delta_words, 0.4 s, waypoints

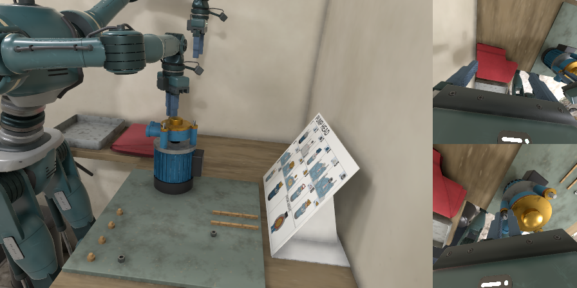R -115 312 1001, 0 100 -1, 64 -1 -76, 13. L -56 156 1281, 0 100 0, -8 0 -100, 110. Base. Camera 553, 3 38 93, 100 -8 0

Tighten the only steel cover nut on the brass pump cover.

R right 0 cw 34 close 6 B500500500
